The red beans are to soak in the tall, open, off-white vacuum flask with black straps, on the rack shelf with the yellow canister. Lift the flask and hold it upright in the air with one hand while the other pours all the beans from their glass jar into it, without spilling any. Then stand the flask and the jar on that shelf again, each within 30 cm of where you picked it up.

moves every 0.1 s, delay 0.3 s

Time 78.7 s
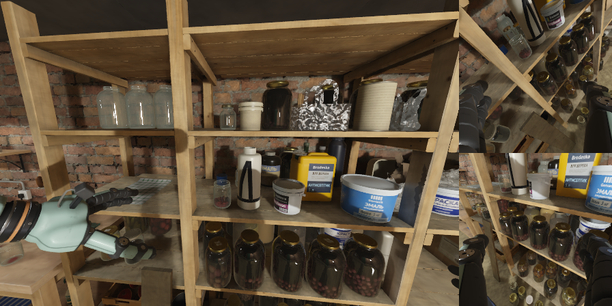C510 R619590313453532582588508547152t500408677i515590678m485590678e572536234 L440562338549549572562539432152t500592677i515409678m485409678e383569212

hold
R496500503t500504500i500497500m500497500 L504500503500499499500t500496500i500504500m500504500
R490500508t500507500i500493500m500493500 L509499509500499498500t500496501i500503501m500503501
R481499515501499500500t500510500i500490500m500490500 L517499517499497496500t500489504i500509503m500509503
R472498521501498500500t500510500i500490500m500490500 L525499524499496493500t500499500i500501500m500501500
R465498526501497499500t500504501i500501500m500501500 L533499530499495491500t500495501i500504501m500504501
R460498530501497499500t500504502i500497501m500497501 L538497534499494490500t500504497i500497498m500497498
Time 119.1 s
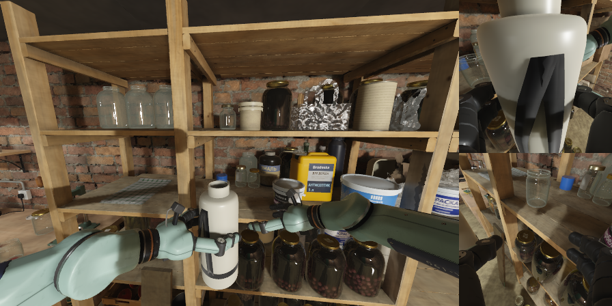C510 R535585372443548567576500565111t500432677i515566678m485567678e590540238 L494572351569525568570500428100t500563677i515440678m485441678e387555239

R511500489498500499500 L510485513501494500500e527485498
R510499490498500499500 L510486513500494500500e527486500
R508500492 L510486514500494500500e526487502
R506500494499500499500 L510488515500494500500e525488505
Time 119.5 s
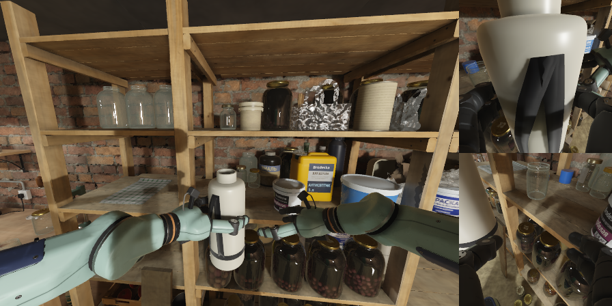C510 R541585366445551565576500565111t500432677i515566678m485567678e589541232 L498566358563525574576500435100t500563677i515440678m485441678e399548238

R505500495 L511487516500494500500e523489507
R504499495499501499500 L511487516500495499500e520491510
R503500496 L512488520501495499500e517492518
L513489526501494500500e514493528
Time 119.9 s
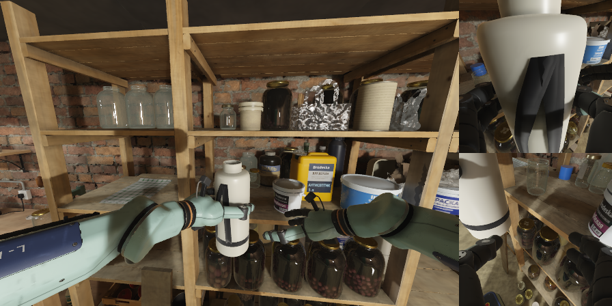C510 R544585363445553565576500565111t500432677i515566678m485567678e588541229 L503561364556525579582500442100t500563677i515440678m485441678e410542240

L514490532500494500500
L515491539500494500500
L516492544500495500500
L516495548501496500500
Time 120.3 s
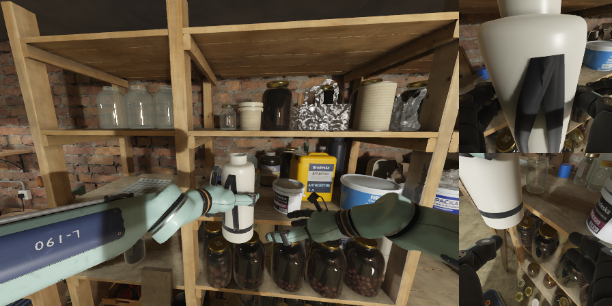C510 R545585362446554565577500564111t500432677i515566678m485567678e588541228 L508557375549525584586500449100t500563677i515440678m485441678e416539252

L515498550501496500500
L515499551501496500500
L515499550500497500500
L514499546500498500500
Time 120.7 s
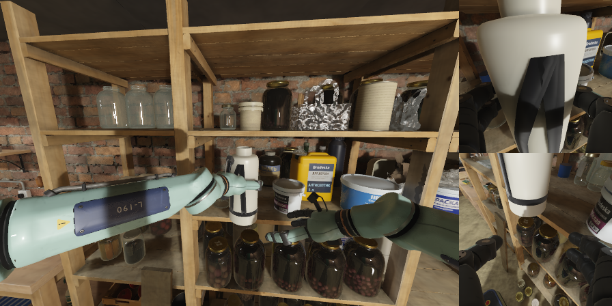C510 R545585362446554565577500564111t500432677i515566678m485567678e588541228 L515555397542525587590500457100t500563677i515440678m485441678e420541277

L512499540501498500500
L509500530501498500500
L507501520
L505503512
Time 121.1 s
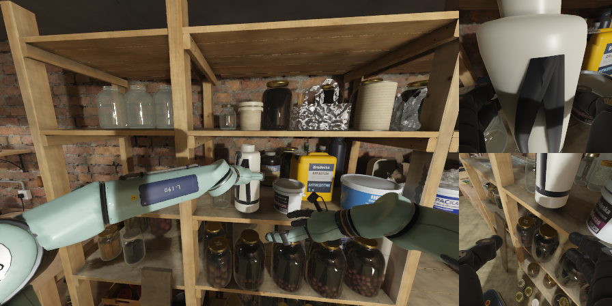C510 R545585362446554565577500564111t500432677i515566678m485567678e588541228 L521556417538526589592500460100t500563677i515440678m485441678e427547297

L503507507e501505510
L501509503501499500500e499504507
L500509501
L501505498
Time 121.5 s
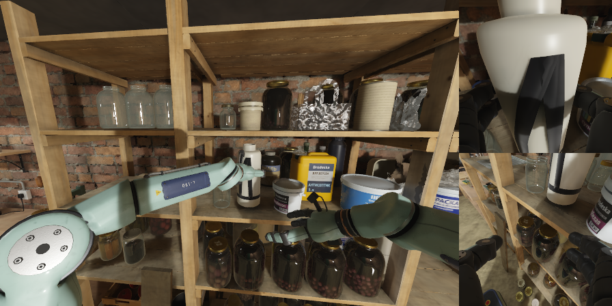C510 R545585362446554565577500564111t500432677i515566678m485567678e588541228 L523557424537525589592500461100t500563677i515440678m485441678e430550304

hold
hold
hold
hold
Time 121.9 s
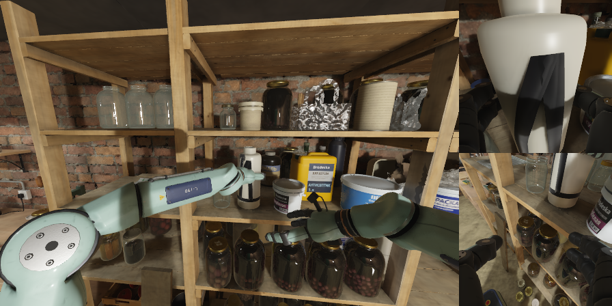C510 R545585362446554565577500564111t500432677i515566678m485567678e588541228 L523561425537524590593500462100t500563677i515440678m485441678e430550305

hold
hold
R499500500
hold
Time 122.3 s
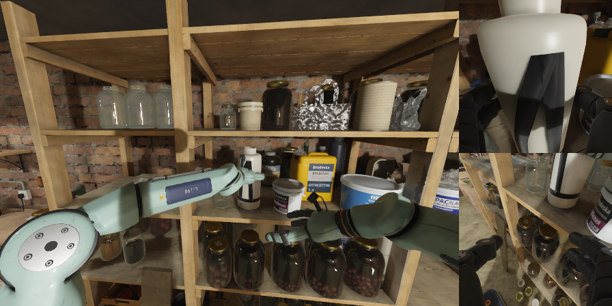C510 R545585362446554565577500564111t500432677i515566678m485567678e588541229 L523561425537524590593500462100t500564677i515440678m485441678e430550305

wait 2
L499502501t500485501i500511500m500512500
Lt500497500i500502500m500502500
Lt500501500i500499500m500499500
hold
Lt500501500i500499500m500499500
Li500499500m500499500
Lt500503500i500496500m500496500
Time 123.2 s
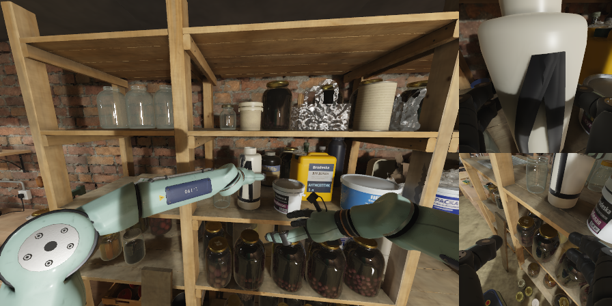C510 R545585362446554565577500564111t500432677i515566678m485567678e588541229 L523561425537525590593500462104t500566677i515439678m485439678e430550305

Lt500506500i500492500m500492500
Lt500509500i500490500m500490500
Lt500510500i500489500m500489500
Lt500509500i500491500m500490500
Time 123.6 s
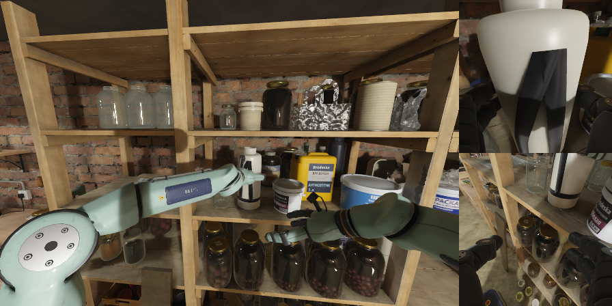C510 R545585362446554565577500564111t500432677i515566678m485567678e588541229 L523561425537525590593500462114t500570677i515434678m485434678e430550305

Li500494500m500494500
Lt500502500
Lt500499500
hold
